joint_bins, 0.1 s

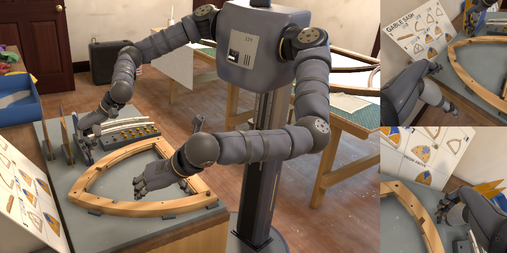R joints 60 33 -74 92 25 -90 90, 615 -200 127, 4 -3 -100, 82 -57 5, 0, tips 16 41 124, 26 58 126, 5 47 122, -10 41 57, -22 41 52. L joints 59 35 -47 65 92 -78 -25, 612 197 194, -30 -22 -93, -66 75 4, 96, tips 15 12 123, 21 -106 124, 4 -106 125, -13 -107 122, -28 -104 102. Torso joints 829. Base. Camera 1055 768 761, -60 -65 -47, -75 66 3

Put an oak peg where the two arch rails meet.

134 112 126 104 129 140 118 0 129 129 127 128 129 129 128 127 128 128 129 127 128 128 128 128 128 128 127 128 128 128 255 128 128 128 128 128 128 128 128 128 128 128 128 128 128 128 128 128 128 128
